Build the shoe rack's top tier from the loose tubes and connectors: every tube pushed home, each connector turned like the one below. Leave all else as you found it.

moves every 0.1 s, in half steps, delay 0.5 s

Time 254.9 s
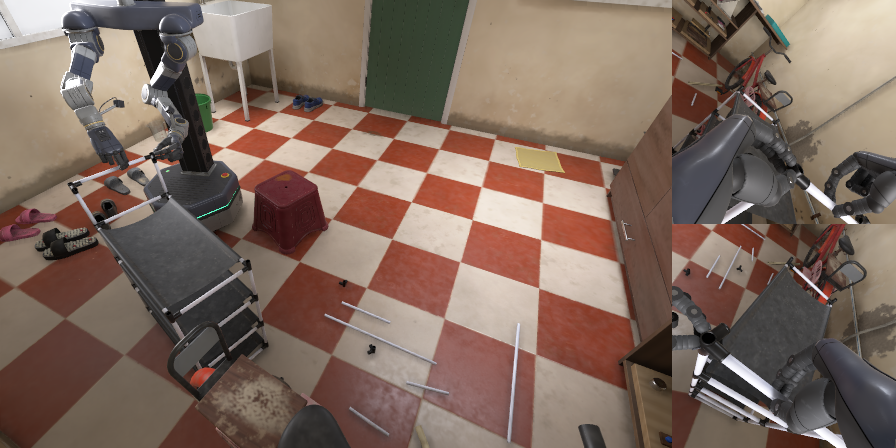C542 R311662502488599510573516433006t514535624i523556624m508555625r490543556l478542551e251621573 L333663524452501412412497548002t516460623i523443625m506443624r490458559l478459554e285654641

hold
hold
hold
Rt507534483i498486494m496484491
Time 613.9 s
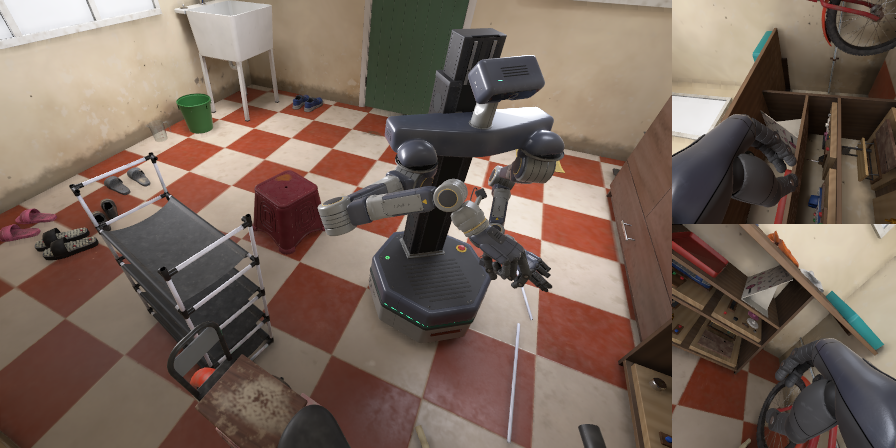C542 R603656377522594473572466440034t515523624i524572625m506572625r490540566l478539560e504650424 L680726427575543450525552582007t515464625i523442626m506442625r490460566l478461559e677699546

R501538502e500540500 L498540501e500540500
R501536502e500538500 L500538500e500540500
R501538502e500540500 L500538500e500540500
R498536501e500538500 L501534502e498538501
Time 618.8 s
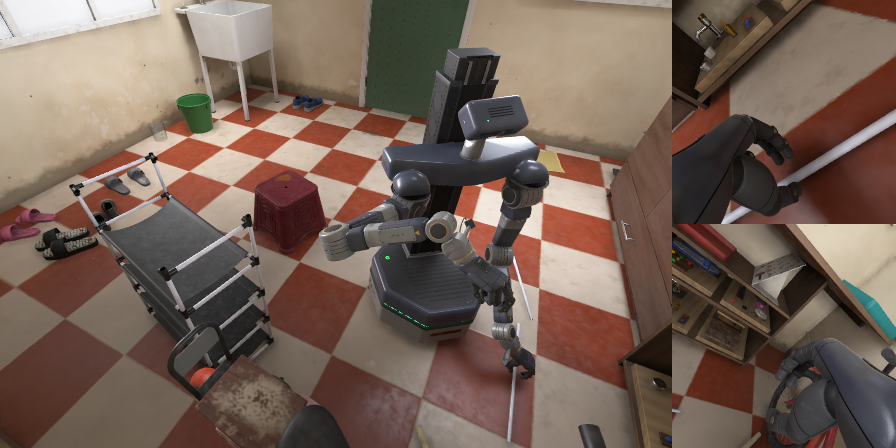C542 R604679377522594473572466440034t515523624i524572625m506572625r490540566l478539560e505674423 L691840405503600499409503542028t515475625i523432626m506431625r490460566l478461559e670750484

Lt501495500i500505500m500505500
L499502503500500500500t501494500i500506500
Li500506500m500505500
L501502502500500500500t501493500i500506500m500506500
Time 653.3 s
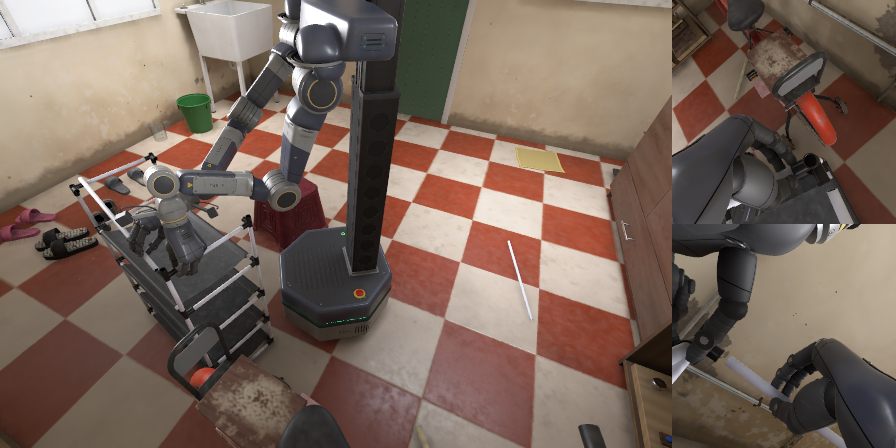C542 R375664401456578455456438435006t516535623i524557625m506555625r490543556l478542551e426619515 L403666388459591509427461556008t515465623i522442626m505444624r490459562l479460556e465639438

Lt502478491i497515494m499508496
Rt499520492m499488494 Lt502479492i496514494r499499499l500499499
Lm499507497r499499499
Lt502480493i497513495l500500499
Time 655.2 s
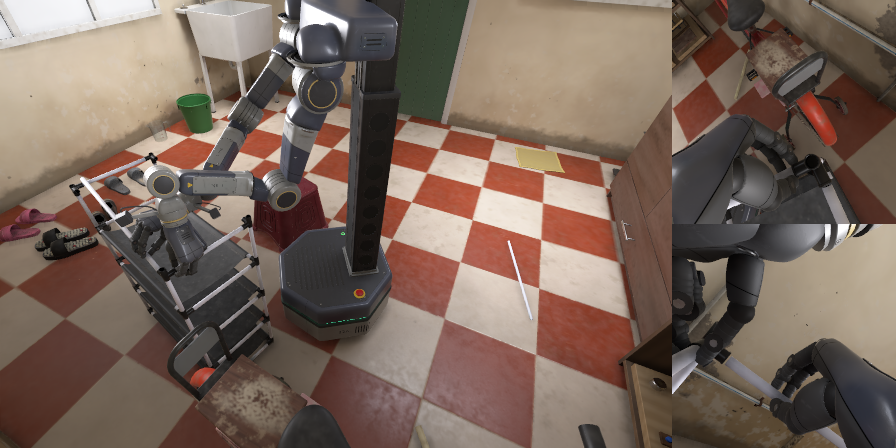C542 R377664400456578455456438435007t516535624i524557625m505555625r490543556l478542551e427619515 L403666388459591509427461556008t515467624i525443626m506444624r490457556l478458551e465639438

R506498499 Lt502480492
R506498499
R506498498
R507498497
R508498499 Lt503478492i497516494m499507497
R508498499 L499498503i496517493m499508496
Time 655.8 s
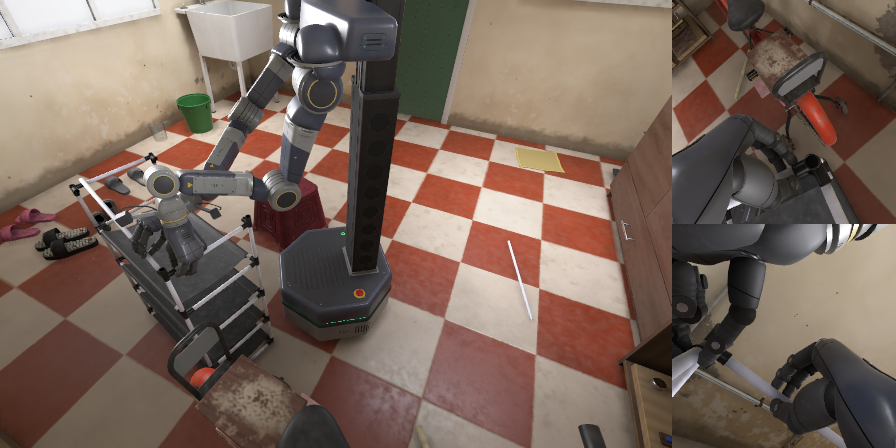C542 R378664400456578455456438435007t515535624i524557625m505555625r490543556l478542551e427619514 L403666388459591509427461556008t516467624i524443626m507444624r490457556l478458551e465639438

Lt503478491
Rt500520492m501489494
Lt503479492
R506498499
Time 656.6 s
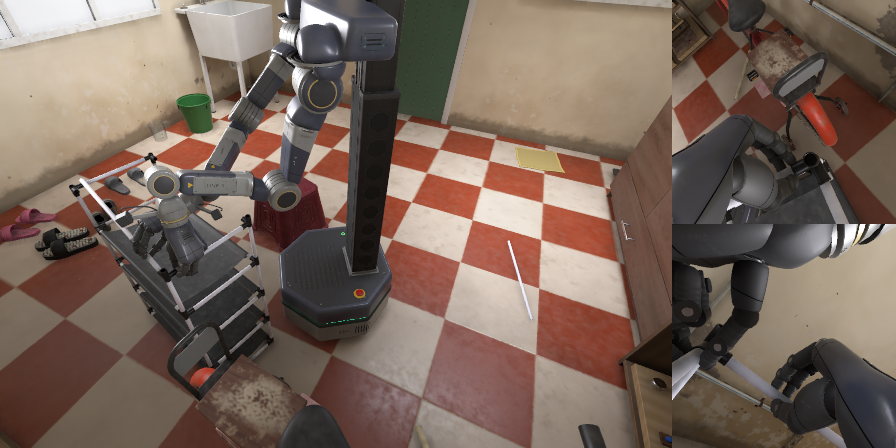C542 R378664399456578455456438435007t514535624i524557625m505555625r490543556l478542551e428619514 L403666388459591509427462556008t516466624i523442626m506444625r490457556l478458551e465639438

hold
hold
R501498502 L497498503
R503498503
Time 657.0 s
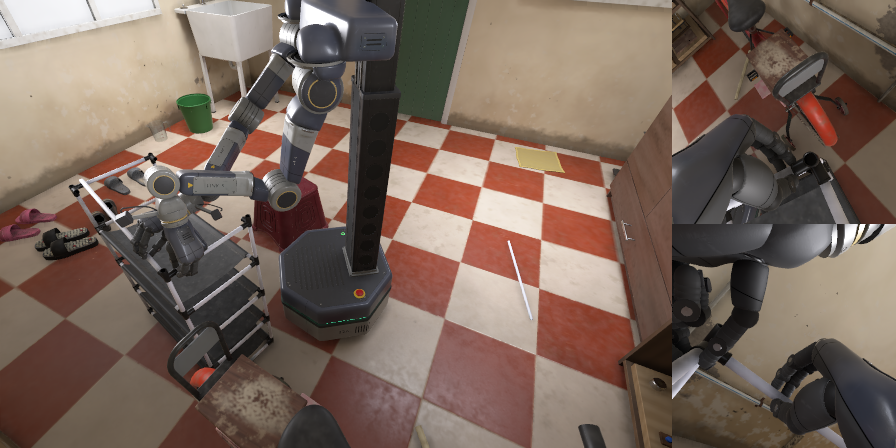C542 R378664399456578455456438435007t515535624i524557625m506556625r490543556l478542551e428619513 L403666388459591509427462556008t516465624i523442626m506443625r490457556l478458551e465639438

R504498505 L498498505
hold
hold
hold
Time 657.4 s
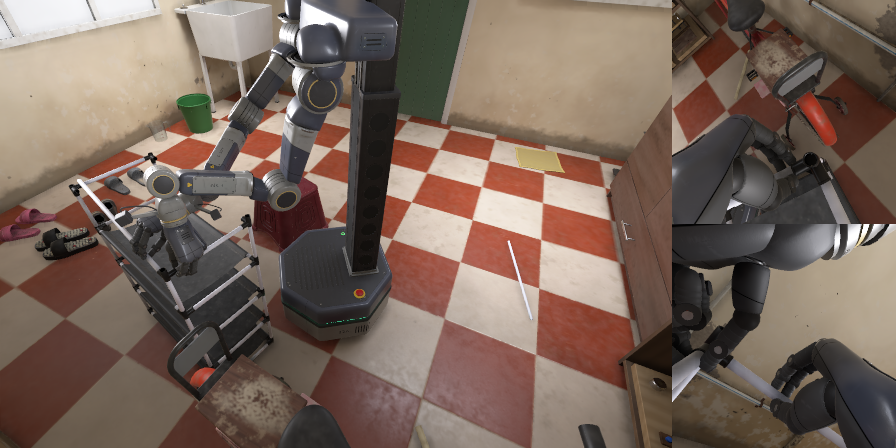C542 R378664399456578455456438435007t515535624i524557625m506555625r490543556l478542551e428619513 L403666389459591509427462556008t516466624i523442626m506444625r490457556l478458551e465639438

R502498499
R501496497 L497498503
R501496497 Lt502478492
R503496497 L498498505
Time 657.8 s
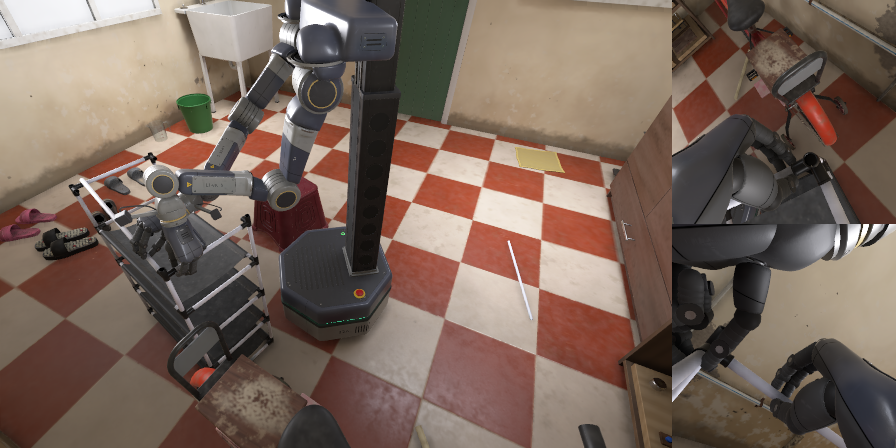C542 R378664400456578455456438435007t515535624i524557625m506555625r490543556l478542551e428619514 L402666389459591509427462556008t515466624i523442626m506443625r490457556l478458551e465639439

R505496496 L496498506
hold
L498498505
Lt502480492m499507497
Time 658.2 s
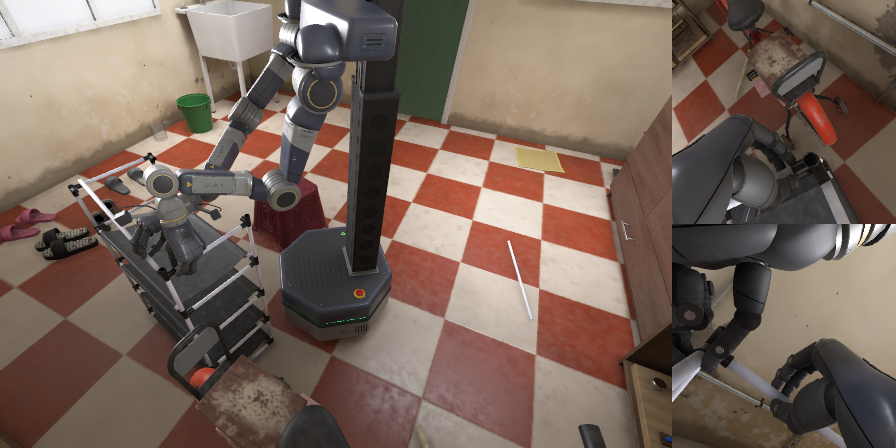C542 R378664399456578455456438435007t515535624i524557625m506555625r490543556l478542551e428619513 L402666389459591509427462556008t516466624i523442626m506444625r490457556l478458551e465639438

hold
Rt501520492
hold
R509498496 L496498506
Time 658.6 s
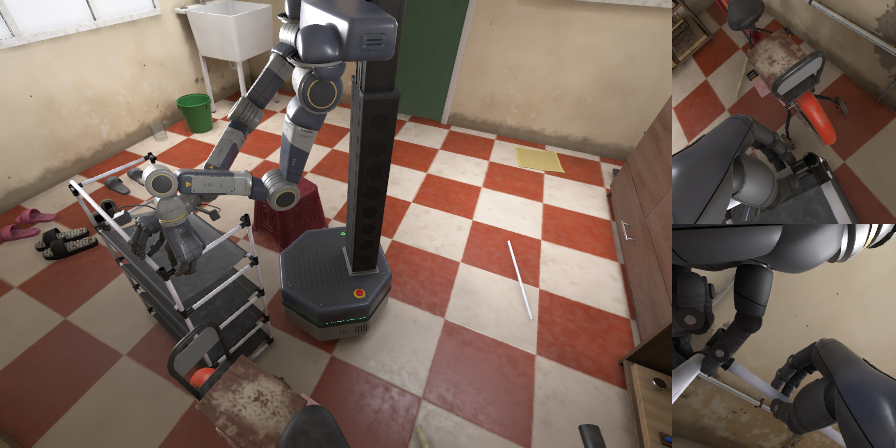C542 R377664399456578455456438435007t514535624i524557625m506556625r490543556l478542551e428618512 L402666389459591509427462556008t515465624i523442626m506443625r490457556l478458551e464639439

R511498495 L494498507
R513496494 L494498507
R513496494 L492498508
R514496492 L493498509
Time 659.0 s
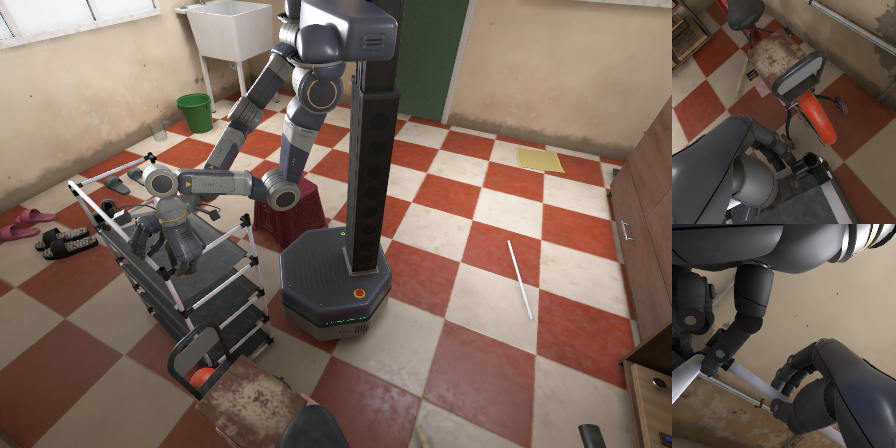C542 R377664399456578455456438435007t514535624i524557625m506556625r490543556l478542551e428618512 L402666389459591509427462556008t515466624i523442626m505443625r490457556l478458551e464639439

R516498491 L491498510
R518498492 Lt502480492i497520492m500509496
R518496492t503520492i498493497m499488494 L489498509
R519496490 Lt502479492i498521491m500511495
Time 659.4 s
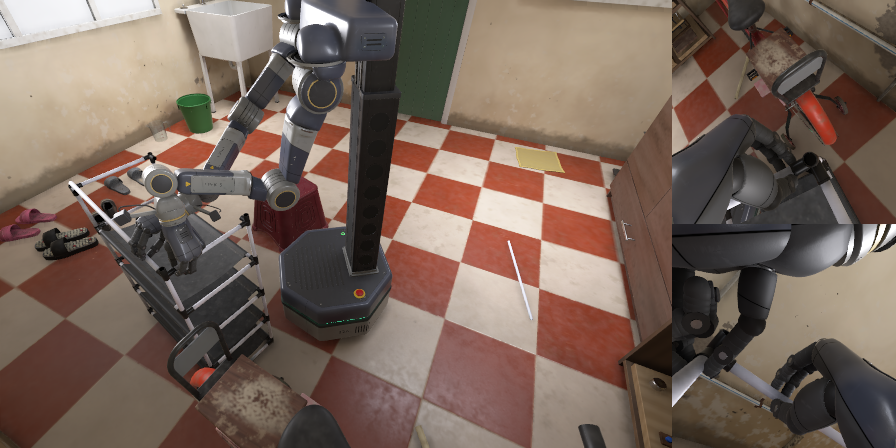C542 R378664398456578455456438435007t514535624i524556625m506556625r490543556l478542551e428618512 L402666389459591509426462556008t515465624i523441626m505443625r490457556l478458551e464639439

R519496490 L489496511i498522491
R520498491498496501500t506522492 Li497523490m500512494
Rt507523491i499492497m500487494 Lt500482492
R517496493
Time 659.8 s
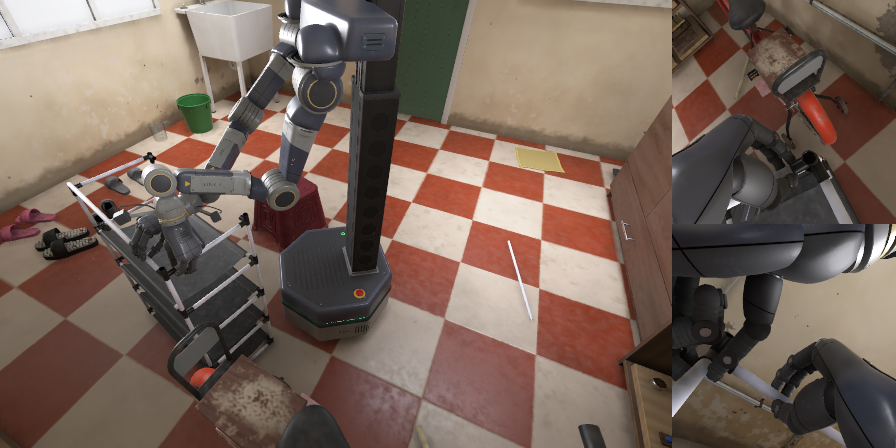C542 R378664398456578455456438436007t513534624i524556625m506556625r490543556l478542551e428618511 L402666390460591509426462556008t515464623i522440626m505442625r490457556l478458551e464639439

Lt500482492i502524490m499516493
Lt501480491i502525489m499517492
Lt500480491m498517492
Rt506522491i499493497m499488493 Lt497485494i496519492m497513494
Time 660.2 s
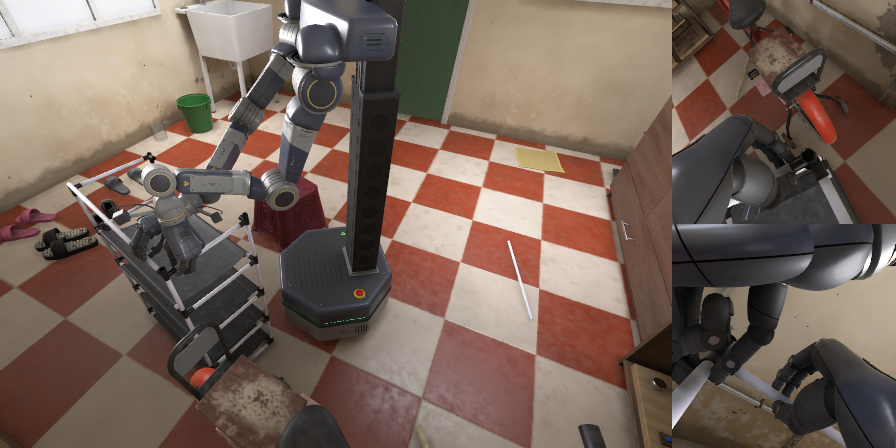C542 R379664397455577455456437436007t512534623i523556624m505556625r490543556l478542551e429618511 L401666390460591509426462556006t515462623i520439627m506441625r490457556l478458551e464639439

Lt498489496i495517493m498508496
Rt506521492m499488494 Lt498491497m499506497
L492490506t500492497i498518493
Rt507523491i498491497m499487493 Lt500493498i498517494
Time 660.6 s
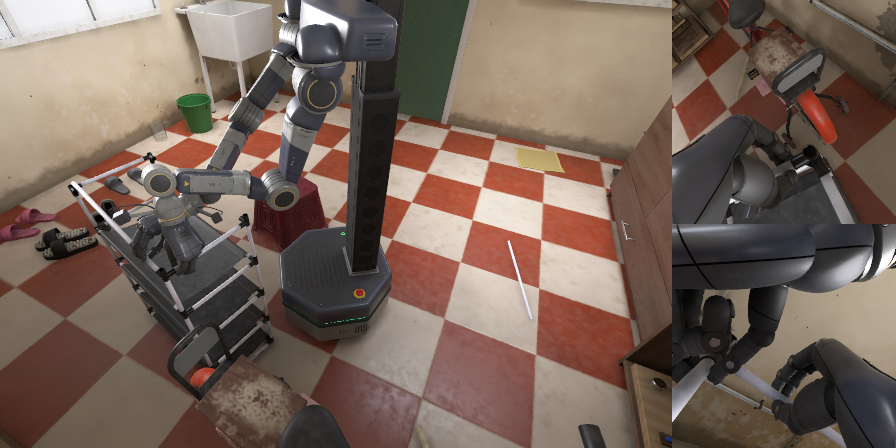C542 R379664397455577455456437436006t513534624i523556625m506555625r490543556l478542551e429618510 L401667390460591509426462556002t518459622i524441626m508443625r490457556l478458551e464639439

Lt500495498i498517494m500506498
Lt499496499i497516494m500505498
Lt499497499i498515494m500504498
Lt499498500i497514495m500503499
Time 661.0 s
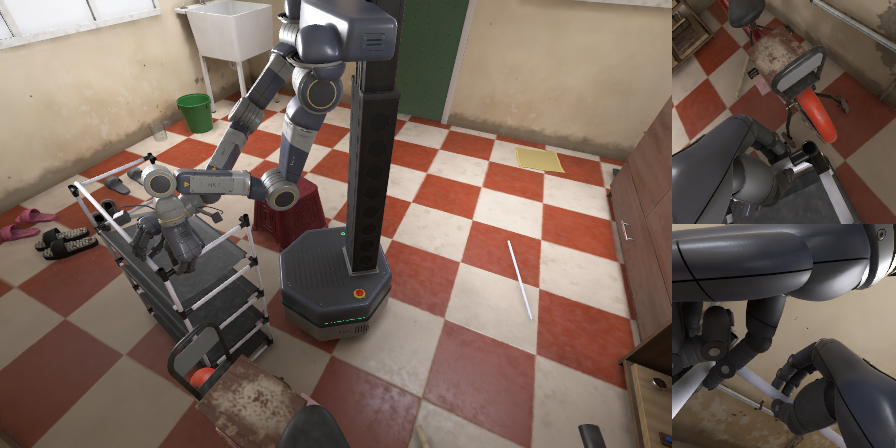C542 R379664396455577455456437436007t513535623i524557624m506556625r490543556l478542551e429618510 L401667390460591509426462555000t515457621i522442626m506446624r490457556l478458551e464639439

Lt499500500i497513496m500502499
Li497512496m500501499
Lt499501500i497511496m500501499
Lt500502501i497510497m500500499
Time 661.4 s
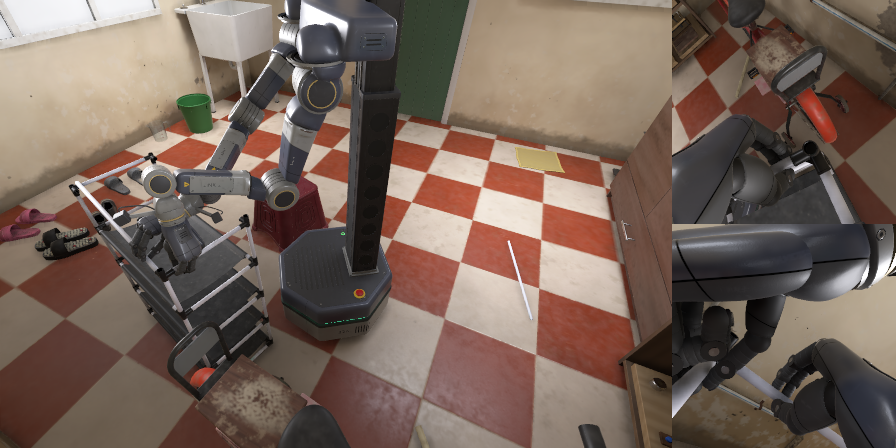C542 R379664396455577455456437436006t513535623i523557625m506556625r490543556l478542551e429618510 L401667390460591509426462555000t515457622i524442626m506446624r490457556l478458551e464639439

R517502495 L492490506t501500500i498509497m500502499
L490490507t502498499
R519500494 L488490507t501503502i499505498m500501500r500502510l501503509
R520500491 L489490509i499507498
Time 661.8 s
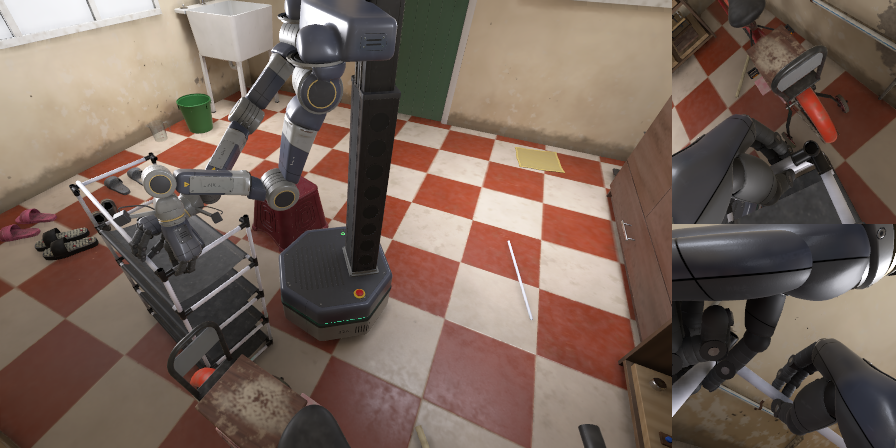C542 R379664396455577455456437436006t513535623i523557625m506556625r490543556l478542551e429618510 L401667390460591509426462555000t515458622i525442627m506446625r490457556l478458551e464639439

Li499509497r500502509
Rt508522491 Li498513496m499505498r500500502l500500502
R502498504500500500500 L501498502500500500500i497516495m499506498r500500501
Li497517495m499507498
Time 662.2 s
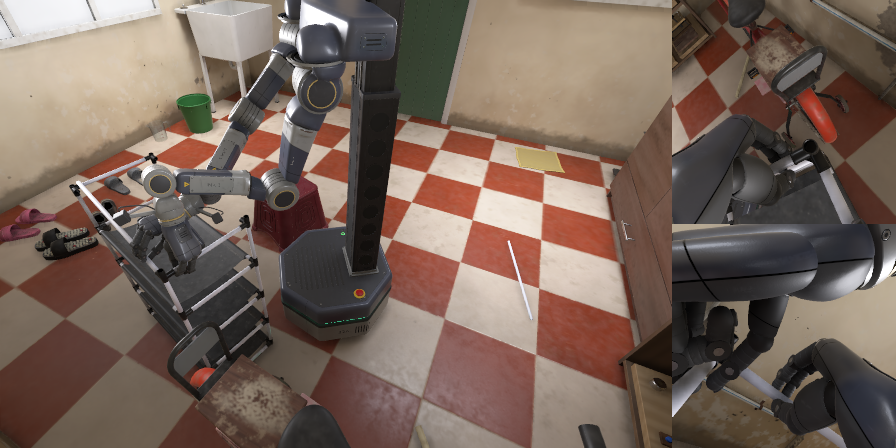C542 R380664396455577455456437436006t513535623i523557625m506556625r490543556l478542551e429618510 L401667390460591509426462555003t515459623i524439627m507443625r490457556l478458551e464639439

R504498500 Li497516495m500505498
Li497514495
R508498499 Li497514495
hold
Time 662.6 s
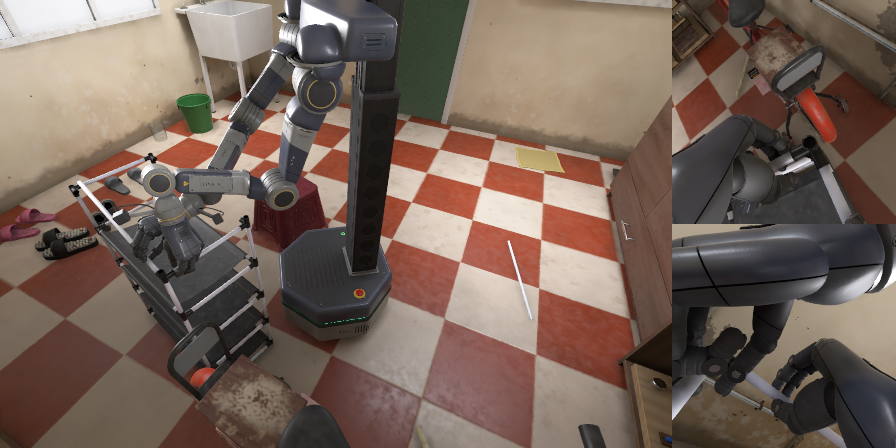C542 R380664396455577455456437436006t514535623i523557625m505556625r490543556l478542551e429618510 L401667391460591509426462555010t515462625i526435628m507440627r490460566l479461559e464639439

Rt506518493i499493497m500490495 Lt500502499i497510495m500498499
Rt502507498i500497499m500496498 L497492503t500511499i499501496m500487499
R508500499t500499500i500501500m500501500 L497494503t500519499i498491497m500476499
R505500502t500498500i500502500m499502500 L499494503t500518500i499489497m500477500
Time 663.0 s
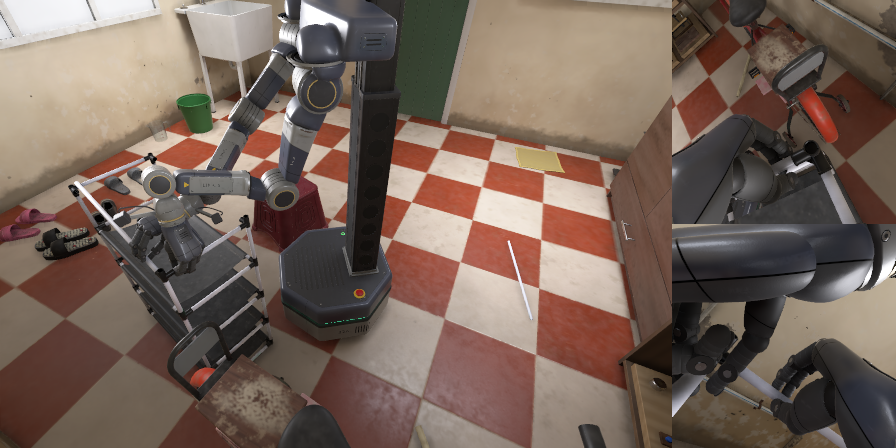C542 R379664396455577455456437436006t514535624i523557625m506555625r490543556l478542551e429618510 L401668391460591509425462555004t515463625i525442626m506446625r490460566l479461559e464639439

R502500504t500497500i500503500m500503500 Li499487498m500488501
Rt500497500i500504500m500504500 L504496500i499489499
R499498503t501491500i500510500m500512500r500499502l500500502 L504500500i500491501m500501501
Rt501493500i500510500m500511500r500498506l501498505 Li501496503
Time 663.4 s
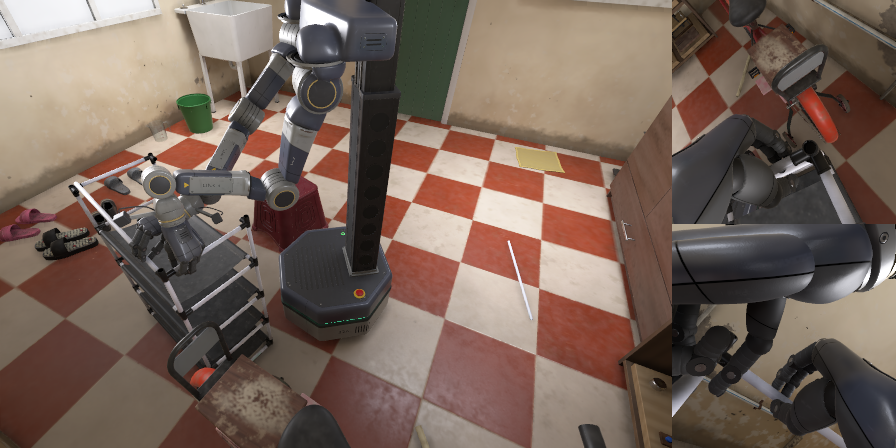C542 R379664396455577455456437436008t514534624i523557625m506556625r490543556l478542551e429618510 L401668390460591509426462555013t515468624i524441624m506440624r490460566l479461559e464639439

Rr500499505l500499503
Rr500499503l501498505 Li501501502
Rm501501500r501498503l500500503
Rr501498504
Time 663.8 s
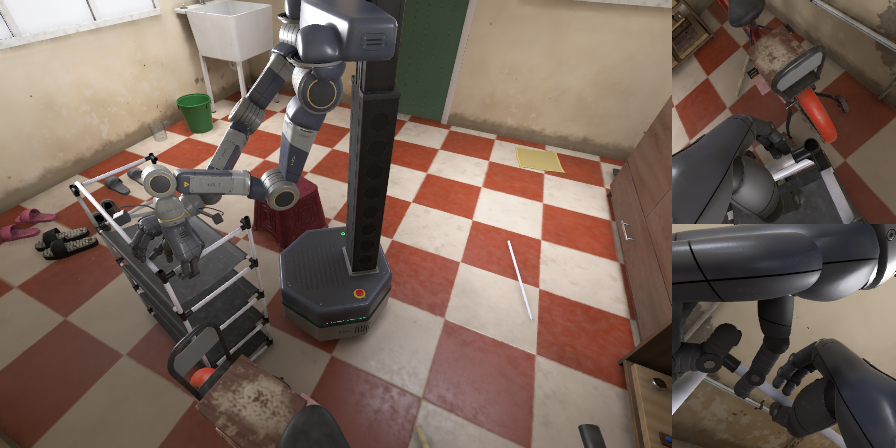C542 R380664396455577455456437436015t514530624i523561625m506560625r490543556l478542551e429618510 L401667391460591509426462555043t515482624i523425622m506423625r490460566l479461559e464639439

Rr500499503l500500502
R502494506t500500501i500500501r500501503l501499502 L506494499
R504486514 L514482498
R502476525 L527470497
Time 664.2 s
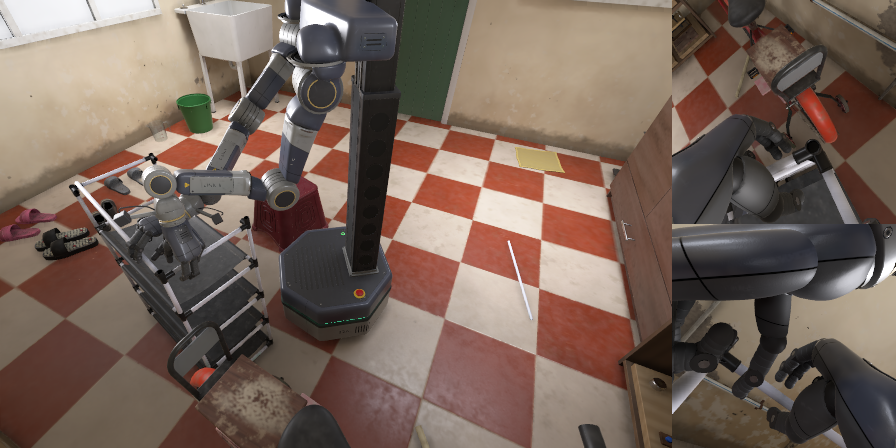C542 R379664396455577455456437436031t515524624i523570625m506570625r490541561l478540556e429618510 L401667390460591509426462555045t515483624i524423625m506423625r490460566l479461559e464639439

R500468535 L540460492
R499462544 L545454487497504499500
R498458551 L536452487496514495500
R497454558 L521452489492524492500
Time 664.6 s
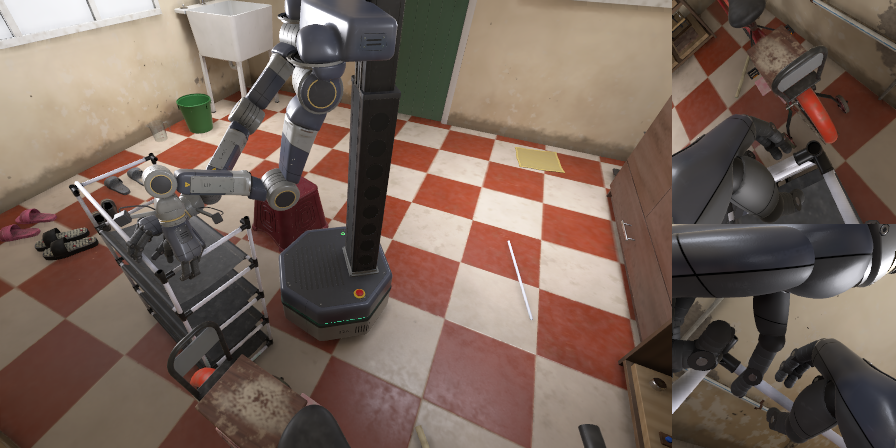C542 R380664397455577455456437436031t515524624i523570625m507570625r490540565l479539559e429618510 L402667390460591509426462555045t515483624i524423625m506423625r490460566l479461559e464639439

R498456566 L509454490490530491500e485494496
R501458569 L501456493489532489500e481492502
R502458571e489506570 L498458494489534489500e481492502
R503460573e491504571 L498458494490534491500e481492497
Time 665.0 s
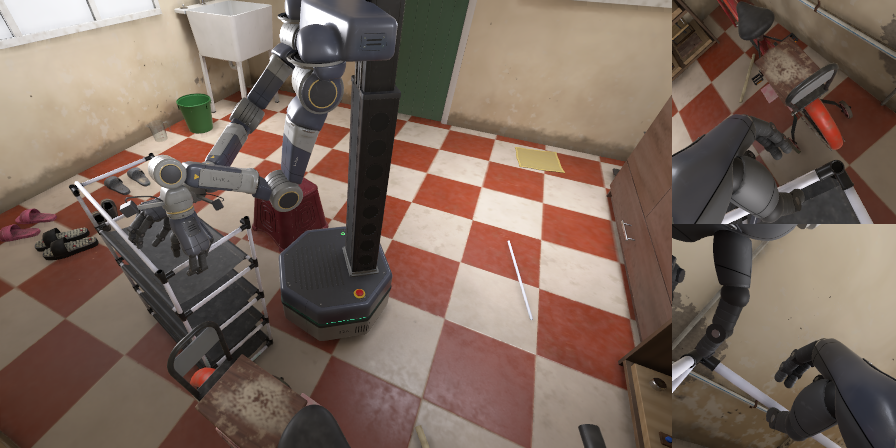C542 R379658403455577455456437436031t515524625i523570626m507570625r491540566l479539559e427622520 L409659388460591509426462556045t515483624i524423625m506423625r490460566l479461559e466639438

R503460573e497502569 L496458495490534491500e484492494
R503460573e498498566 L496456495489532489500
R505462572e498494566 L498456494489532489500
R503462573e498490566 L498458494490534491500
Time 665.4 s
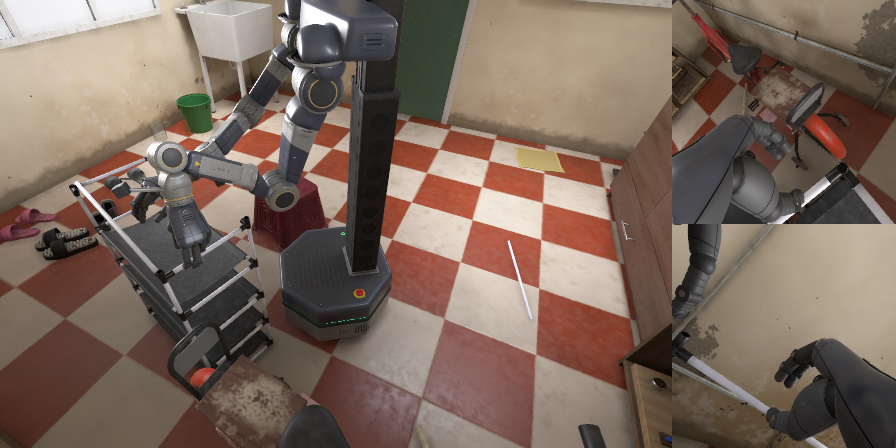C542 R379647419455577455456437436031t515524625i523570626m507570625r491540566l479539559e424626535 L412648386470595510440472575045t515483624i524423625m506423625r490460566l479461559e464638437

R503460573e500486565 L498458494490534491500
R502460571e500482565 L498458494489532489500
R500460572e498478566 L498458494487532490500
R501460574e499472568 L496458495488534492500
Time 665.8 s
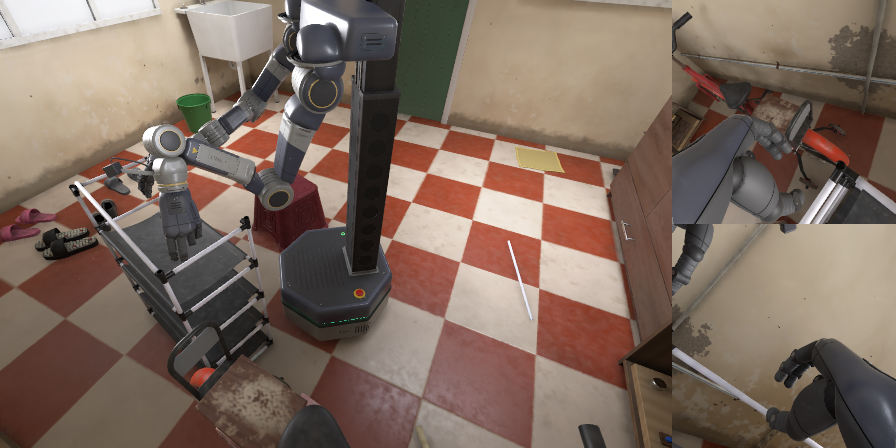C542 R379640432455577455456437436031t515524625i523570626m507570625r491540566l479539559e423626550 L411641384478597510457481588045t515483624i524423625m506423625r490460566l479461559e460637436

R503460573e501468569 L498458494490534491500
R502460571e503464568 L498458494490534491500
R502462571e506458569 L498460494490532491500
R503470558e507462556 L498466496492526492500
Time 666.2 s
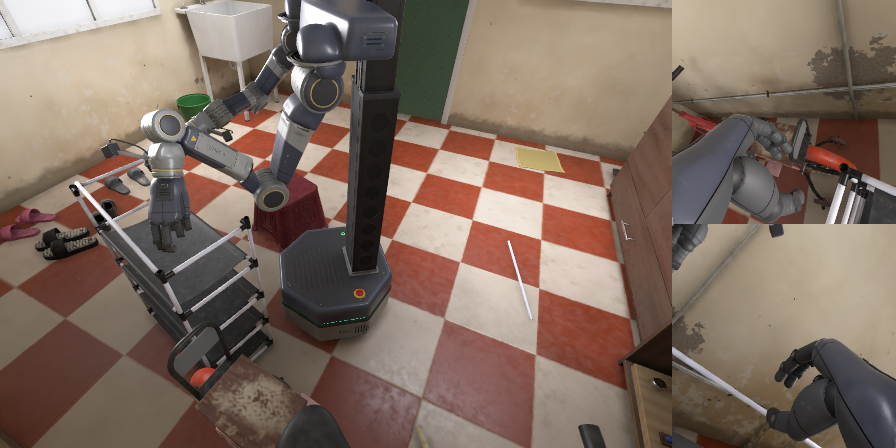C542 R380631448455577455456437436031t515524625i523570626m507570625r491540566l479539559e424624565 L411632383488599507479491597045t515483624i524423625m506423625r490460566l479461559e458635433

R502484530 L500482500496514495500
L502496499
hold
R502498499
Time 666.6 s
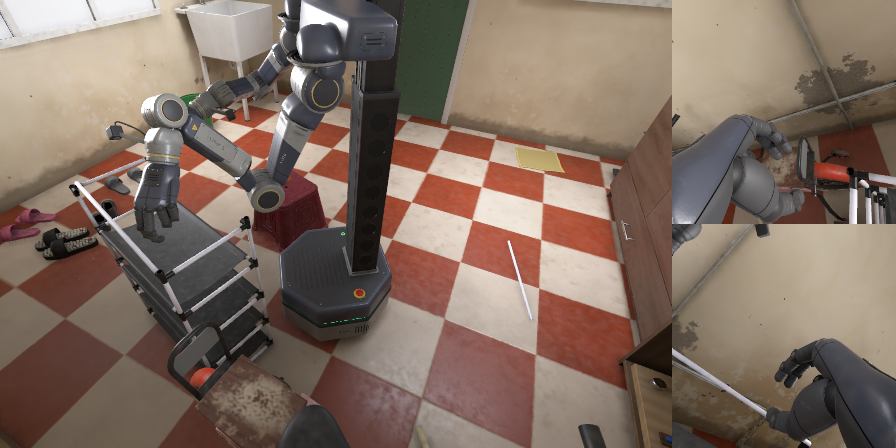C542 R380623464455577455456437436031t515524625i523570626m507570625r491540566l479539559e425618580 L410623381496600500505500600045t515483624i524423625m506423625r490460566l479461559e455633429

hold
hold
hold
R504500498
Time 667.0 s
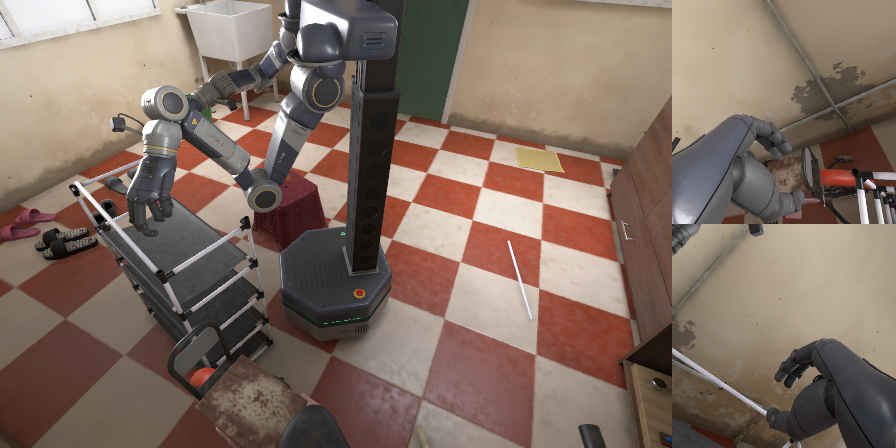C542 R380619472455577455456437436031t515524625i523570626m507570625r491540566l479539559e426613588 L410618380500600497517503598045t515483624i524423625m506423625r490460566l479461559e454631427

hold
hold
hold
B499500501
B496501505
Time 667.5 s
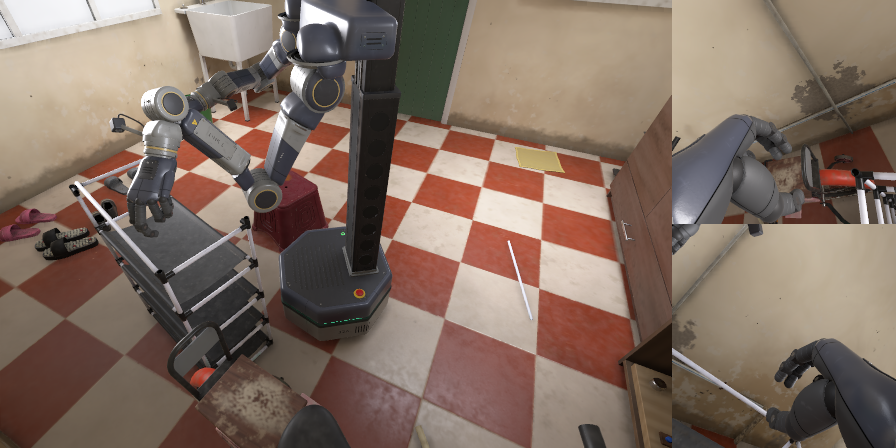C542 R380618472455577455456437436031t515524625i523570626m507570625r491540566l479539559e426613588 L410618380500600497517503598045t515483624i524423625m506423625r490460566l479461559e454632427

B491503510
B485505516
B479506522
B474507527
R503498501 B470508532
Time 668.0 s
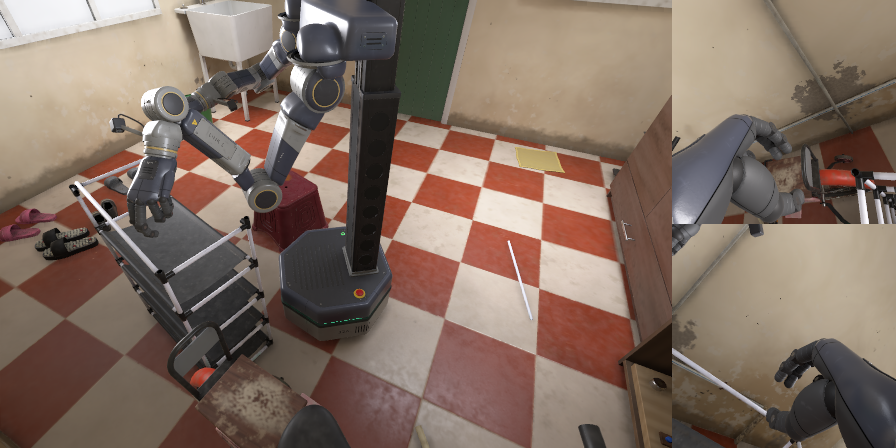C542 R380619471455577455456437436031t515524625i523570626m507570625r491540566l479539559e426613587 L410619380500600497517503599045t515483624i524423625m506423625r490460566l479461559e454632427

B465509538
B461510543
B456511547
B452512552
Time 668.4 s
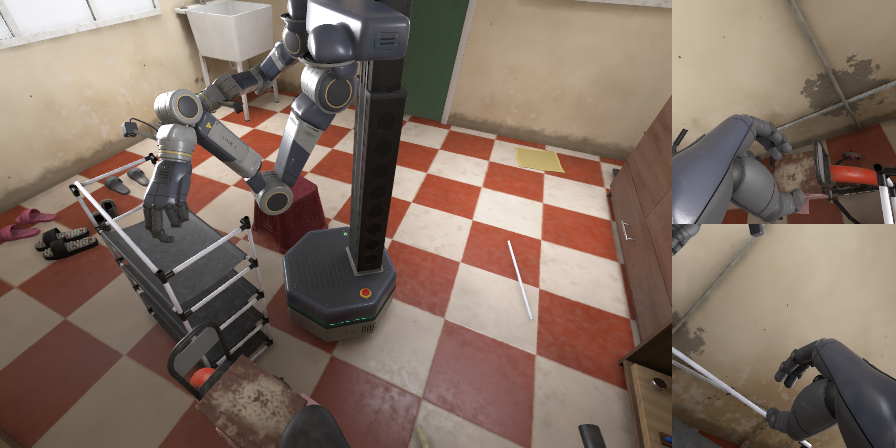C542 R387619465457577453459437434031t515524625i523570626m507570625r491540566l479539559e428613583 L422619375500600497512503599045t515483624i524423625m506423625r490460566l479461559e464632425

B448513556
B445514560
B441514563
B438515566
